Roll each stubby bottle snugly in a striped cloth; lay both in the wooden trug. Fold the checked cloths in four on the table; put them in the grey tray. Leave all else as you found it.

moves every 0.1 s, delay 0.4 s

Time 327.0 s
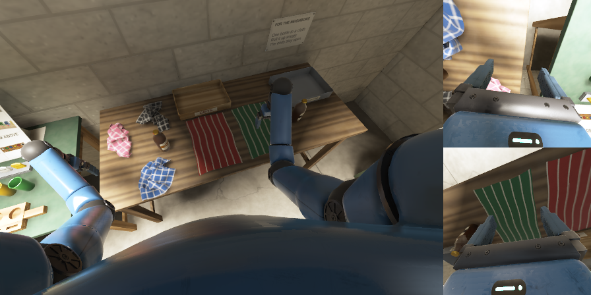C562 R562678374500600500402500480094e559645298 L352693314500600500402500480094e413642263

hold
B502499501
B506496503
B512491506
B517486508
B522483511
B527481513
B530479514
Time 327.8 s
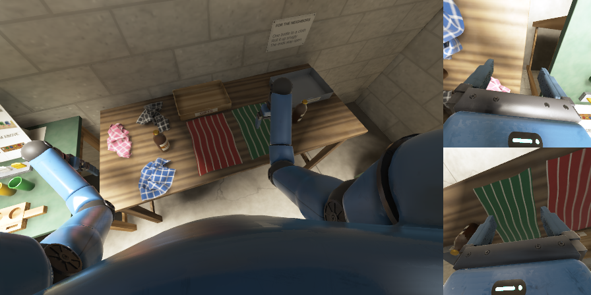C562 R562678374500600500402500480094e559645298 L352693314500600500402500480094e414642264

B531477515
B531477516
B531477515
B529479514
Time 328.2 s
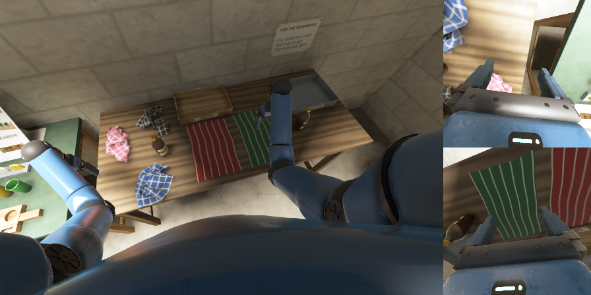C562 R561678374500600500402500480094e558645296 L352693314500600500402500480094e412642262

B526481513
B523483512
B519486509
B513490506
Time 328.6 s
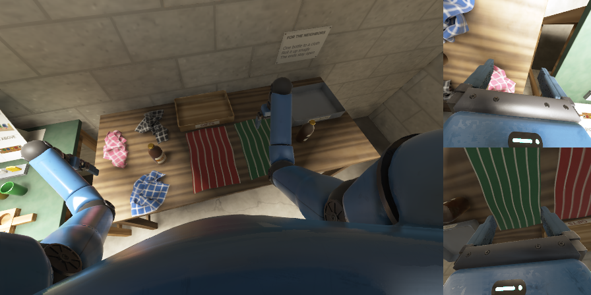C562 R562678374500600500402500480094e558645296 L352693314500600500402500480094e413642262

B507495504
hold
hold
hold
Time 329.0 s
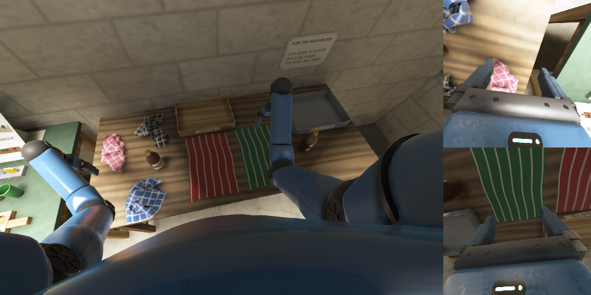C562 R561679373500600500402500480094e558645296 L352693313500600500402500480094e413642262

hold
hold
hold
R501502501 L501501501
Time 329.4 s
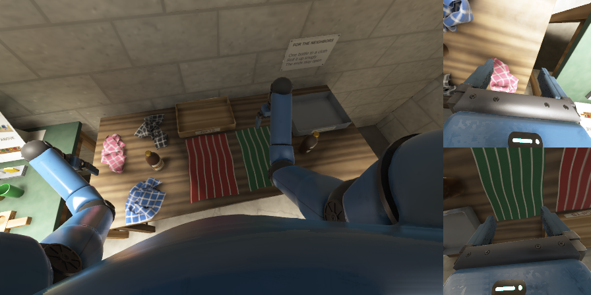C562 R562678374500600500402500480094e559645298 L352693314500600500402500480094e414642264

R500507499e500507500 L500507499e500507500
R499514498e500516500 L499515498e500516500
R499519499e500521500 L500520499e500521500
R500519501e500520501 L500519501e500521500
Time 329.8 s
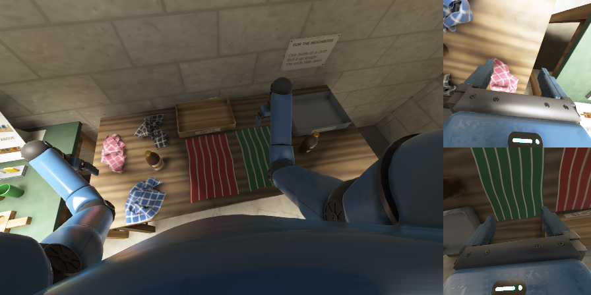C562 R561679374500600500402500480094e559645298 L352693314500600500402500480094e413642263

R500515501e500516501 L500514501e500516500
L500506500
hold
hold
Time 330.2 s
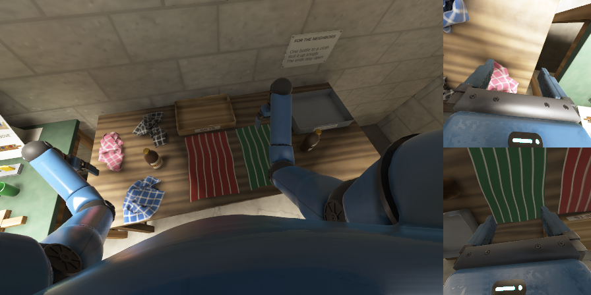C562 R561679374500600500402500480094e559644298 L352693314500600500402500480094e414641264

hold
hold
L502500501499498499500
L504500502499496498500
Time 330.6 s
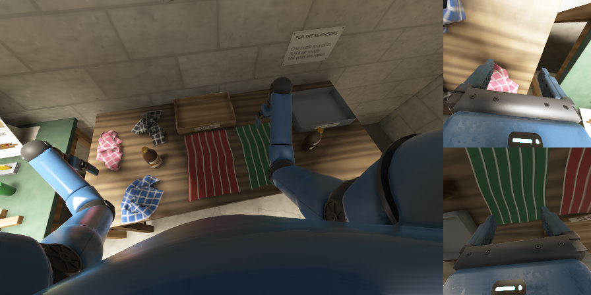C562 R561678374500600500402500480094e559645298 L352693314500600500402500480094e413642263

L508501502498494496500
L512501502497491494500
L514500503496488492500
L515500504496487491500
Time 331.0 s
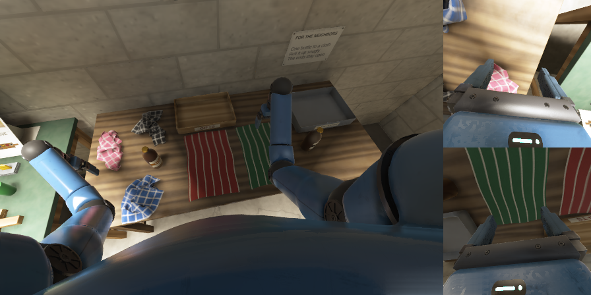C562 R561678374500600500402500480094e559645298 L352693314501600499402501478094e413642264

L516501504496487491500
L517501504495486491500
L517500505496486491500
L517500504496486491500
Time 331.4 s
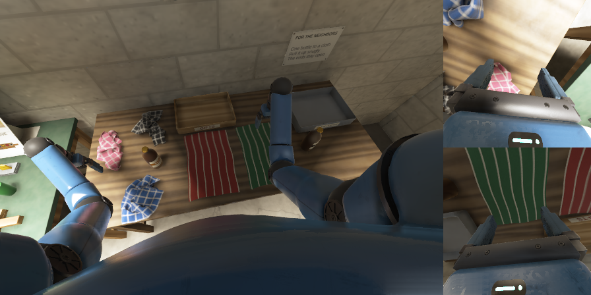C562 R561678374500600500402500480094e559645298 L357693315511599495407509463094e412641266

L516500504496487491500
L516500505496487491500
L516500505495486490500
L516500505495486490500
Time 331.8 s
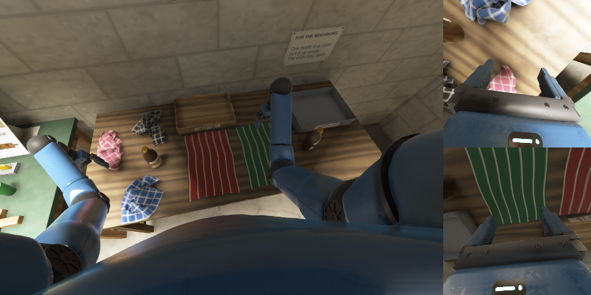C562 R561679374500600500402500480094e559645298 L365694317526596493419518444094e410638268

L516500505496486491500
L516500505496486491500
L516499505496486491500
L516499505496487491500
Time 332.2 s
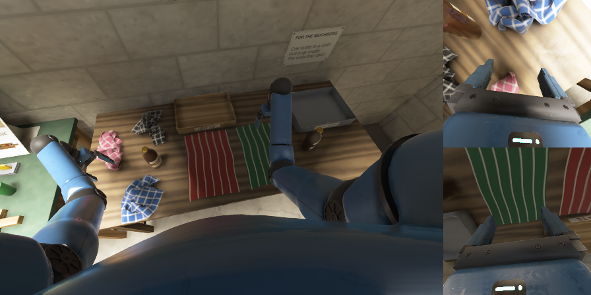C562 R561678374500600500402500480094e559645298 L372694320542591493436524427094e408636270

L516500505496487491500
L516500506496486491500
L516500506496486491500
L515499506496486491500
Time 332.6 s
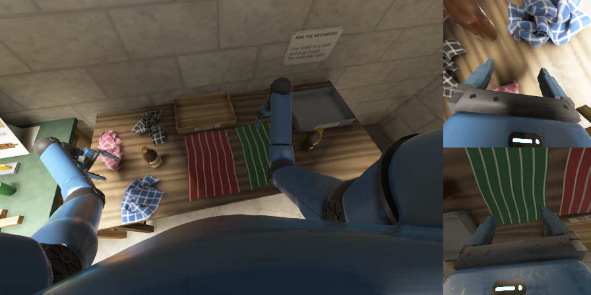C562 R561678374500600500402500480094e559645298 L379694322555584498457526413094e407635271

L515499507495486491500
L515500506495487491500
L516500506496487491500
L515499507496486491500
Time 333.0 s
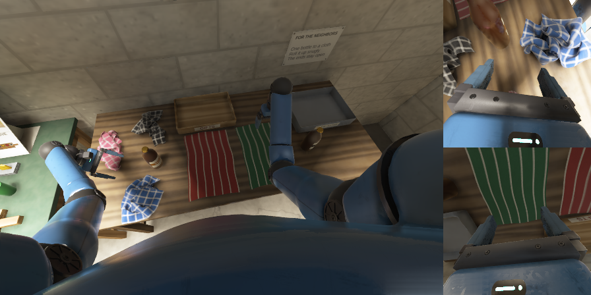C562 R561679374500600500402500480094e559645298 L387694325565575506480524405094e408636270

L515499507496486491500
L515500506496486491500
L514499506496486491500
L514499507496486491500
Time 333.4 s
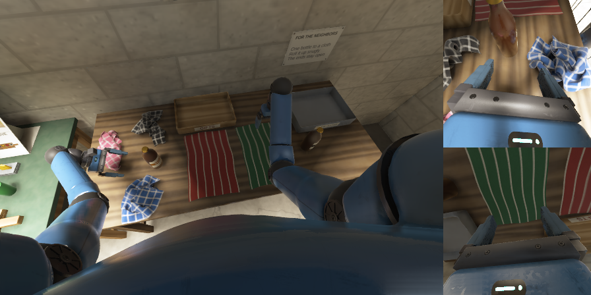C562 R561679374500600500402500480094e559645298 L393694328573566515504518402094e410638268

L515500507496487491500
L516503507496488492500
L516505508497491494500
L517508509499494496500
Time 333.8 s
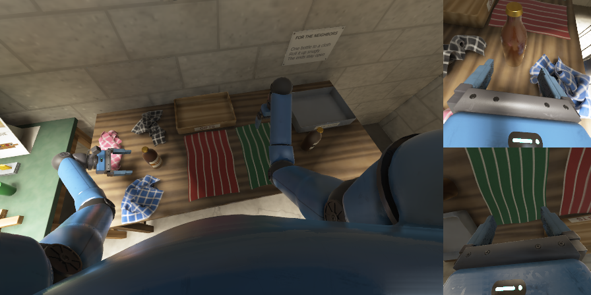C562 R561678374500600500402500480094e559645298 L400694331577557528527509404094e413642265

L519511509
L521514510500499500500
L521515510
L520514510
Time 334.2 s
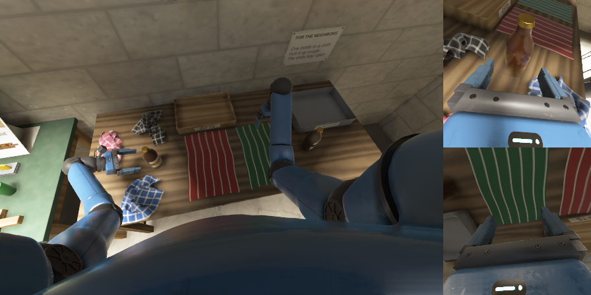C562 R561678374500600500402500480094e559645298 L407695335578551537543501410094e419645261

L518512509500500500500
L516511507
L511508505
L506504503
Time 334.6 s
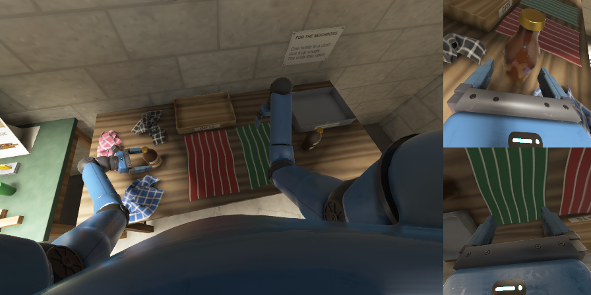C562 R561679374500600500402500480094e559645298 L416702339577550538544500410094e423647261

L503501501
hold
hold
hold
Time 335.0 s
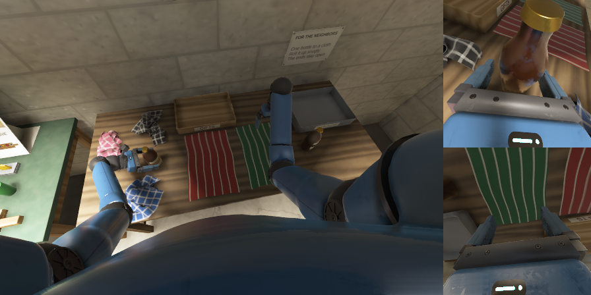C562 R561679374500600500402500480094e559645298 L422706342577550538544500410094e425647263

hold
L499500499
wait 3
L500499500500500500460
L500499500500500500460
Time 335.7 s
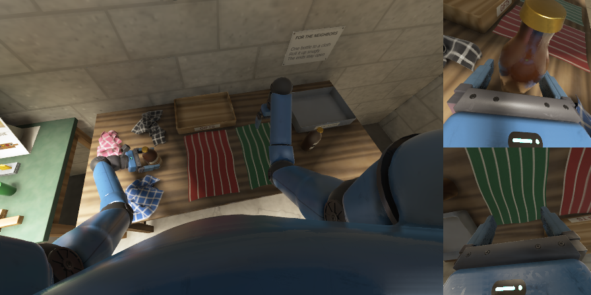C562 R561679374500600500402500480094e559645298 L422706342577550539544500410094e425647263

L500500500500500500460
L500500499500500500460
L500500499500500500460
L500500500500500500490
L500500500500500500490
L500499500500500500490
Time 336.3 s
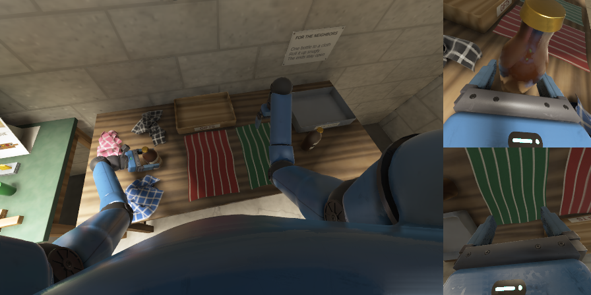C562 R561679374500600500402500480094e559645298 L422706342577550539544500410076e425647263

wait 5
L501497500499500501500
L501493500499500502500
R501500499 L502488499499501505500
R501500499 L505484499498501508500
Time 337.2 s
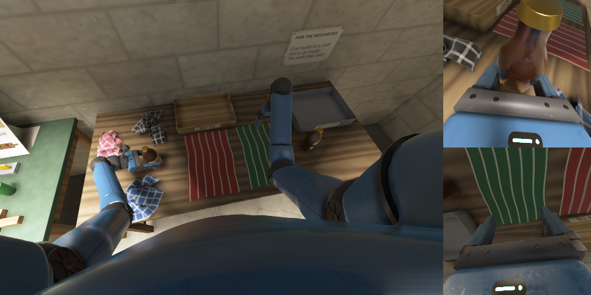C562 R561678374500600500402500480094e559645298 L422706342577550539544500410070e425647263

L510484499496502511500
L516488499496502513500
L521494499496502514500
L526499499495502515500
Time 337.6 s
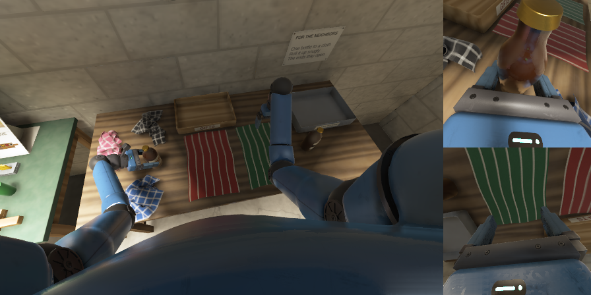C562 R562679374500600500402500480094e559645298 L423704342575554537544501410070e428649261

L528502500494502516500
L528503500495503516500
L528503499495503516500
L528502498495502516500
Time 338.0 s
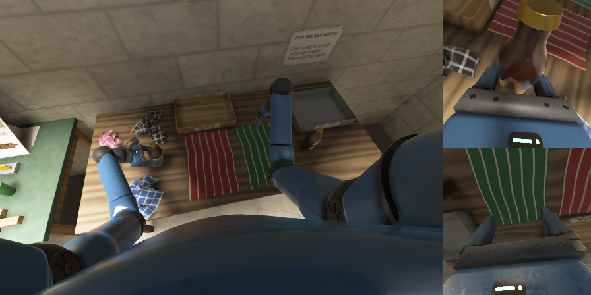C562 R562679374500600500402500480094e559645298 L429700342564570531541503409070e436652256

L528502498495502516500
L528501499495503516500
L528501499494503516500
L528501500494502516500
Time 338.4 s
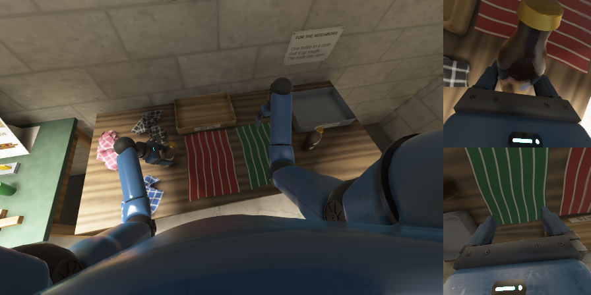C562 R562679374500600500402500480094e559645298 L442702342544587522537505407070e444654254

L527501500495502516500
L527500499495502516500
L528499499495503517500
L528500498494503517500
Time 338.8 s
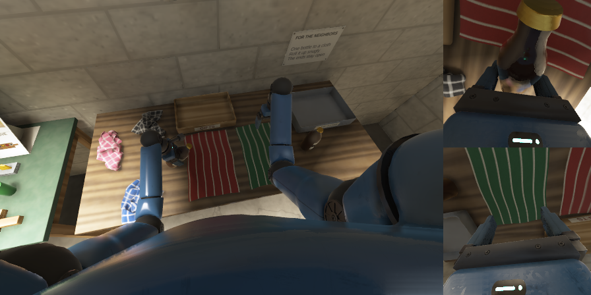C562 R562679374500600500402500480094e559645298 L455703341521597512532505405070e449654255

L528500499494502516500
L527500500495502516500
L525502500495502515500
L522505499495502514500
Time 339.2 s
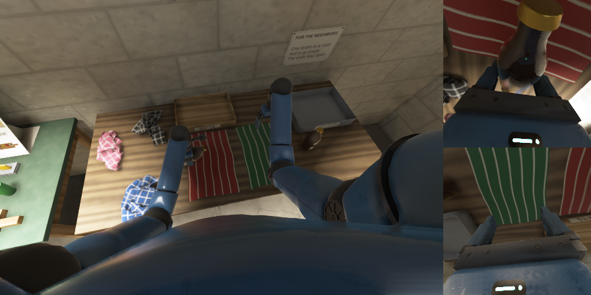C562 R562679374500600500402500480094e559645298 L467704341495600504527505404070e456652260

L517509499496502512500
L513513499496502510500
L509513499497501508500
L506511500499501506500
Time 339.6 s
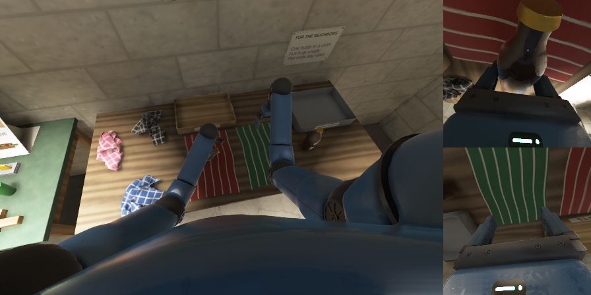C562 R561679374500600500402500480094e559645298 L479706341470595496523503403070e466647269

L504509500499501503500
L502506499
L501503500
L500501500
